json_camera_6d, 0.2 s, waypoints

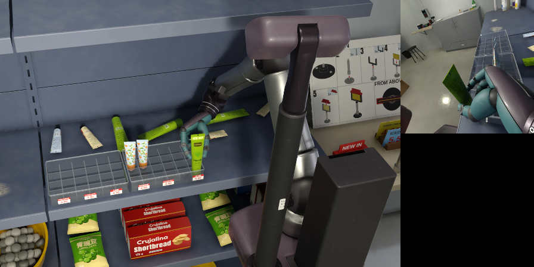R -13 63 1576, 14 96 -24, -98 10 -17, 16, tips 15 23 124, 15 65 125, 6 45 63, -10 43 56, -22 41 51. Base. Camera 1967, 4 -78 -62
{"arm": {"position": [-0.013, 0.063, 1.576], "rotation": [0.143, -0.263, -0.954, -0.979, 0.103, -0.175], "gripper": 0.016, "thumb": [0.015, 0.023, 0.124], "index": [0.015, 0.065, 0.125], "middle": [0.006, 0.045, 0.063], "ring": [-0.010, 0.043, 0.056], "little": [-0.022, 0.041, 0.051]}, "base": [0.000, 0.000, 0.000]}

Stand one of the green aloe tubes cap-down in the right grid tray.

{"arm": {"position": [-0.013, 0.065, 1.579], "rotation": [0.142, -0.261, -0.955, -0.979, 0.103, -0.174], "gripper": 0.001, "thumb": [0.016, 0.035, 0.121], "index": [0.017, 0.054, 0.122], "middle": [0.006, 0.045, 0.063], "ring": [-0.010, 0.044, 0.056], "little": [-0.021, 0.041, 0.052]}, "base": [0.000, 0.000, 0.000]}
